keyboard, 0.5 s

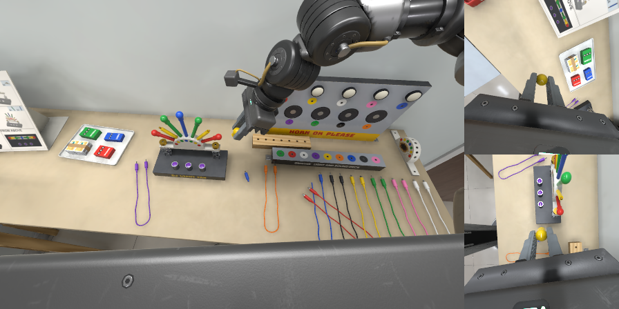R 16 382 317, -44 90 3, -8 -8 99, 21. L -768 418 287, 10 98 20, 72 -21 66, 21. Base. Camera 640, 0 84 54, 100 0 0

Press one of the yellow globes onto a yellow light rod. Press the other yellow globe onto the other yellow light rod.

R> a54 f34 w51 i1 j12 x21 L> d117 r17 w44 i11 e22 l10 x21
